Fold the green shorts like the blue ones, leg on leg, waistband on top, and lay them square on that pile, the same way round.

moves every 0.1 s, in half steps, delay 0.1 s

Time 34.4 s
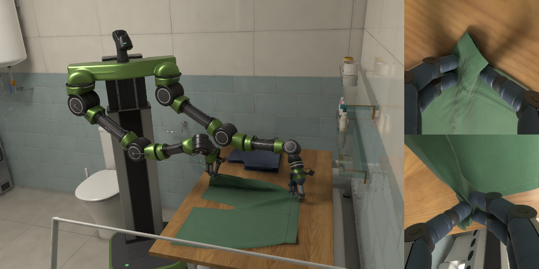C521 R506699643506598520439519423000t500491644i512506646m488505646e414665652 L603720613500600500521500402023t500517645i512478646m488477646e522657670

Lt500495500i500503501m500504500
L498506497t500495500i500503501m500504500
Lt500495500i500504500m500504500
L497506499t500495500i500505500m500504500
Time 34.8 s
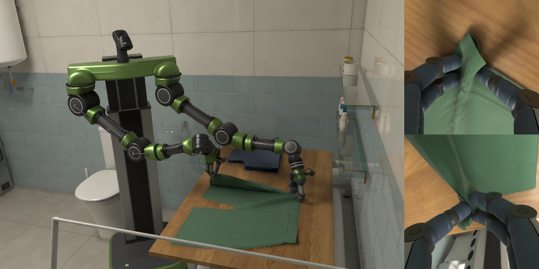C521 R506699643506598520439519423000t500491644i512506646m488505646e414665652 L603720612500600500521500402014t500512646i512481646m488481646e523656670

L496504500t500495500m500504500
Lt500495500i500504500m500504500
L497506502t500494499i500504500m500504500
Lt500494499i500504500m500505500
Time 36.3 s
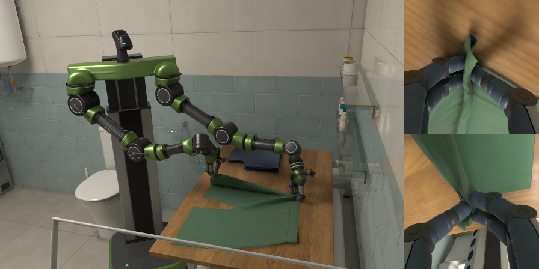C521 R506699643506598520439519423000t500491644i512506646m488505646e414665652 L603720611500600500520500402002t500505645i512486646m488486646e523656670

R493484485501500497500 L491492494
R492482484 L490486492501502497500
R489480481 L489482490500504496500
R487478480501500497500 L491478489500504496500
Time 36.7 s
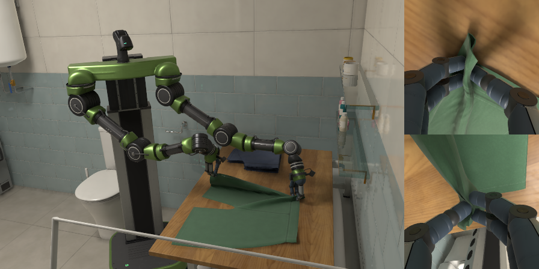C521 R505696639507598520439520423000t500491644i512506646m488505646e413665650 L602718610502600500519500402002t500505645i512486646m488486646e522658669

R488476477500500496500 L491476489500504496500m500520491
R489476474 L490474487500504496500
R487476471500502496500 L489474486501504495500
R486476466 L488472484501504495500
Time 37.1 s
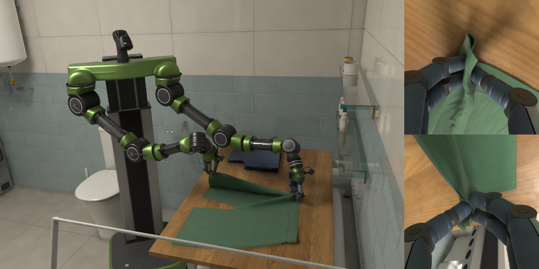C521 R504693636509598520439521423000t500491644i512506646m488505646e413664648 L601715608504600500517500401002t500505645i512486646m488486646e520659669

R485476464500500496500 L490472483501506495500
R484476463500500496500 L489470481501506495500
R482476459501500495500 L489470481501506495500
R483476457501502495500 L487468480501508495500
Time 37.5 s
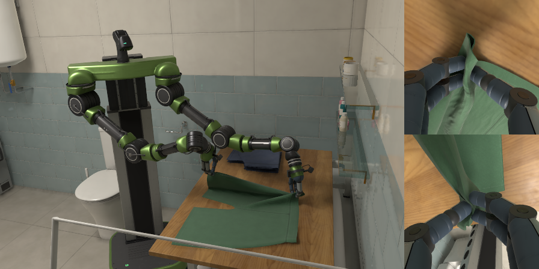C521 R502689629512597520440523424000t500491644i512506646m488505646e412663645 L600710604507600501513500401002t500505645i512486646m488486646e519659667

R482474452500502493500 L486468478501508495500
R483474449499502491500 L485466476503510493500
R481474446499502491500 L485466476503510493500
R481474442499502491500 L485464476502510492500
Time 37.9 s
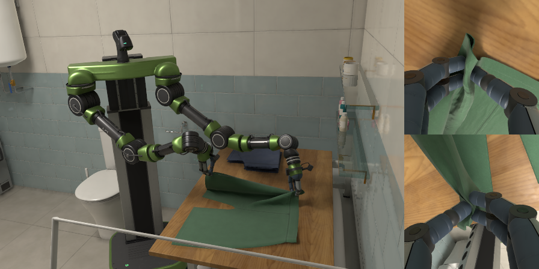C521 R499685620516597520440526424000t500491644i512506646m488505646e410663641 L598706600511599502508501400002t500505645i512486646m488486646e518659665

R481476442499502491500 L487466475502510492500
R480480440501502490500 L486468473502510492500
R480484440501502490500 L485470472503510493500
R481488439499502491500 L486472473503510493500
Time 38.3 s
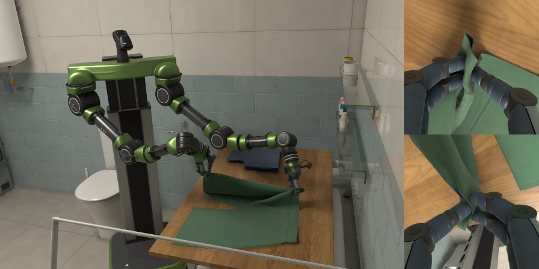C521 R497682611521596520441529425000t500491644i512506646m488505646e408661636 L596701596515599503503502400002t500505645i512486646m488486646e517658662

R480492440499502491500 L486472473503510493500
R481494442501502490500 L487476475503510493500
R481498442501504490500 L487478475503510493500
R482500443500502488500 L487480475504510495500
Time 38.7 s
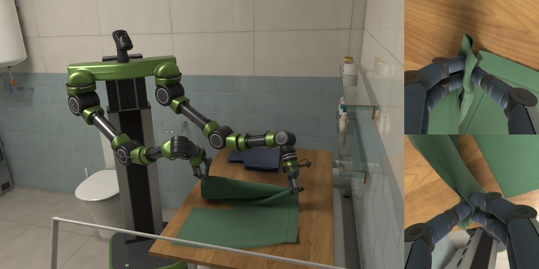C521 R494682601527594520441532426000t500491644i512506646m488505646e405660631 L594698592519598503498504400002t500505645i512486646m488486646e516657660

R481504446501502490500 L487482475504510495500
R482506448501502490500 L487482475504510495500
R482508448501502490500 L486484478504508495500
R481508450499502491500 L489484478504508495500
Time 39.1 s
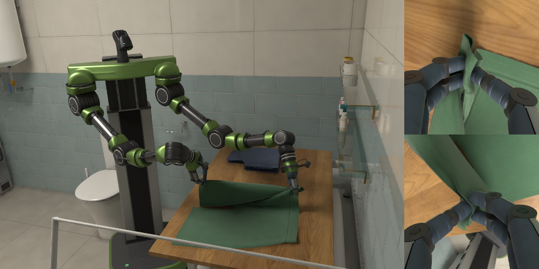C521 R492683592532593520442536426000t500491644i512506646m488505646e403658627 L593695587522598505493506400002t500505645i512486646m488486646e515654657

R482508452499502491500 L489486481502508496500
R483508457500502493500 L489488481502508496500
R485510460500502493500 L489490481502506496500
R486510462500502493500 L490492483502506496500
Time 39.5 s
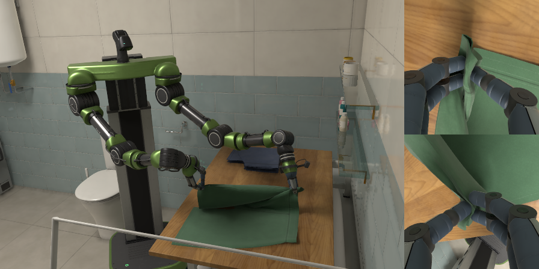C521 R490685585536591520443538427000t500491644i512505646m488505646e401657623 L591694584524597505489508401001t500505645i512486646m488487646e515653655

R486510466 L491492485502506496500
R486510469500502496500 L493492488
R490506480
hold
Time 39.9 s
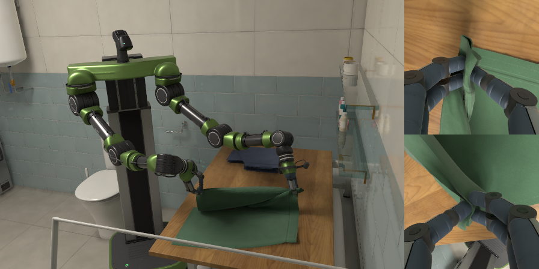C521 R488687580538591519443539427000t500491644i512505646m488505646e399655621 L591693582525597506487509401001t500505645i512486646m488487646e514651653

R496498498
hold
hold
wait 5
R496498505 B501499500
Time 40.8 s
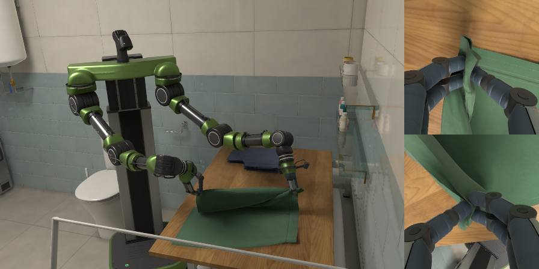C521 R488687580538591519443539427000t500491644i512505646m488505646e399655620 L591693582525597506487509401001t500505645i512486646m488487646e514651653

L498496504
R497498507 L498496504 B502499501
R497498507 L497496507 B503499501
R499496510 L499498510500502500500 B503498501
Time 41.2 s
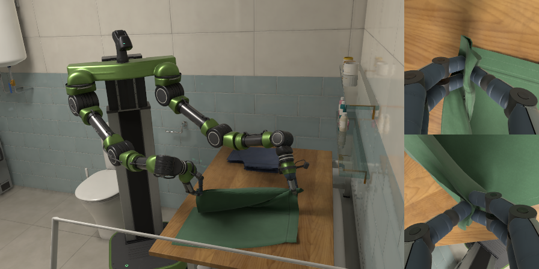C521 R488687580538591519443539427000t500491644i512505646m488505646e399655620 L591693582525597506487509401001t500505645i512486646m488487646e514651652

R499498510 L499498510 B503497501
R498496513 L499496510 B504497501
R497496514 L499494510 B505497501
R498498515 L500496512 B505497501
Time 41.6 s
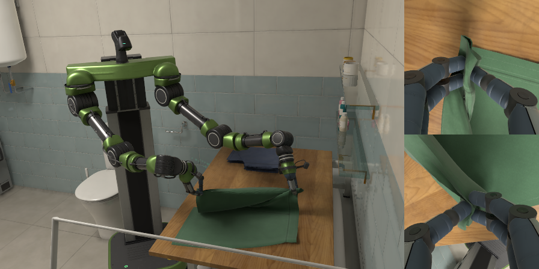C521 R488687579538591519444539427000t500491644i512505646m488505646e399656619 L591693582525597506487509401001t500505645i512486646m488487646e514652651

R498500515502502499500 L501498513 B506496501
R499498517 L499496514 B507496502
R499496517 L499496514 B507496502
R500498519 L500496516500502500500 B507496502
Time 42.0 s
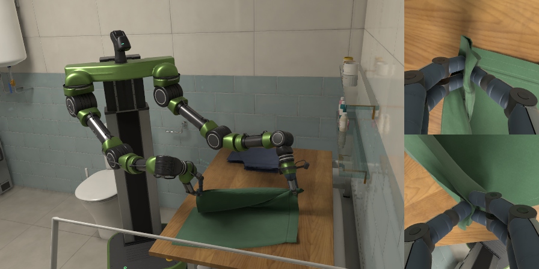C521 R488687579538590520444540428000t500491644i512505646m488505646e398659617 L591693581525597506487509401001t500505645i512486646m488487646e513653650

R499498522 L500498519 B507495502
R498498524 L500498519 B508494502
R498496524499502498500 L500498519 B509494502
R498496524 L500496519499502498500 B509494502
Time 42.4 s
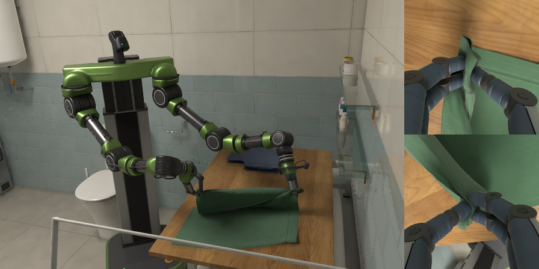C521 R488687579538590519444540427000t500491644i512505646m488505646e397661615 L591693581525597506487509401001t500505645i512486646m488487646e512655648

R500498523 L501496521 B510494502
R502498527500502500500 L502498522 B510494503
R501498528 L503496524500502500500 B510493503
R502498529 L503498524 B510493503
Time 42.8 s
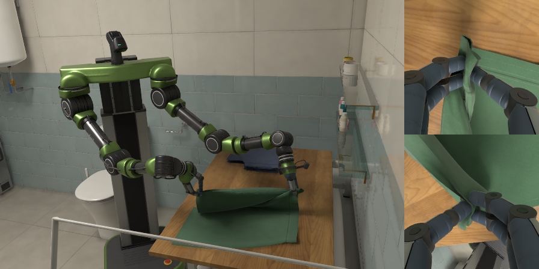C521 R489687579538590519444539427000t500491644i512505646m488505646e396664613 L591694581525597505487509401001t500505645i512486646m488487646e511657646

R500498531 L501496525502502499500 B511493503
R500498531500502500500 L501496525 B512493503
R502498529 L503498524500502500500 B512492503
R503498531 L503496524500502500500 B512492503
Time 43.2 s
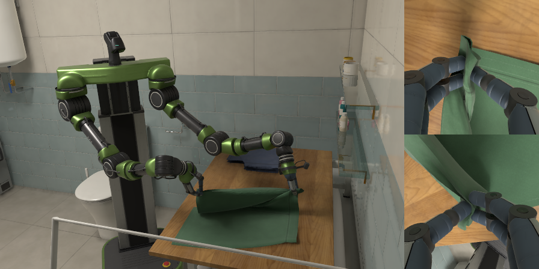C521 R489687579538590519444539427000t500491644i512505646m488505646e394667610 L591694581525597506487509401001t500505645i512486646m488487646e510659644

R501498532500502500500 L502496527 B513492503
R500496535 L502496529500502500500 B513492503
R502498534 L503498528 B513491503
R501498537502502499500 L503498528500504500500 B513491503
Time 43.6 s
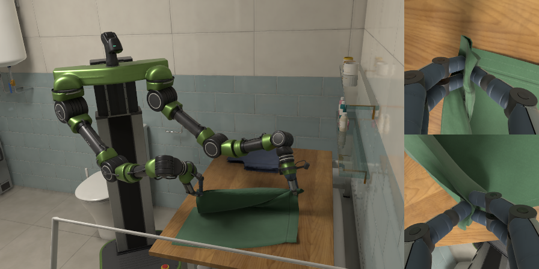C521 R488687578538591519444539427000t500491644i512505646m488505646e393669607 L591694580525597506487509401001t500505645i512486646m488487646e509660641

R501498537 L503496528 B514491504
R500496535 L502496529 B514492504
R503498536500502500500 L504498530500502500500 B514491504
R504498537 L504498530 B514491503
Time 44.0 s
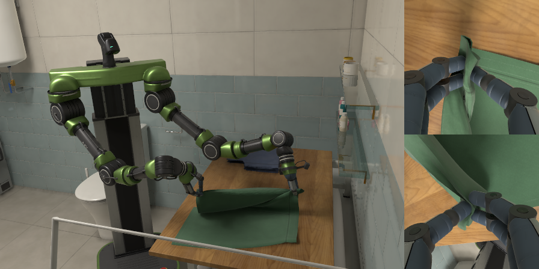C521 R489687578538590520444540427000t500491644i512505646m488505646e392672603 L591693580525597506487509401001t500505645i512486646m488487646e508662638

R502498538499502498500 L503498531500502500500 B514491503
R501496537499504498500 L503496531 B514491504
R502498538 L503496531500502500500 B515490504
R502498538 L504496533500502500500 B515490504
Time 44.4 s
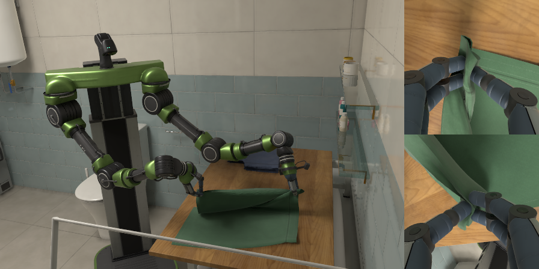C521 R489687578538590519444539427000t500491644i512505646m488505646e390674599 L591693580525597506487509401001t500505645i512486646m488487646e506663634

R502498538500502500500 L504496530500504500500 B515491504
R502498538 L503498531 B515491504
R503498540500502500500 L504498533 B515490503
R502498538 L503498531500502500500 B514490504
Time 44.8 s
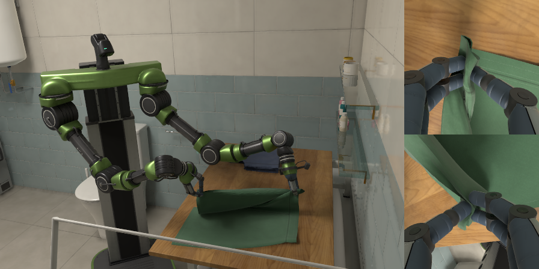C521 R489687578538591519444539427000t500491644i512505646m488505646e389676595 L591694580525597506487509401001t500505645i512486646m488487646e505664631

R500496538502502499500 L503496531 B514491504
R501496539 L503496531 B515491504
R503498540500502500500 L505498532500502500500 B515490503
R504500537 L504498530 B515490504
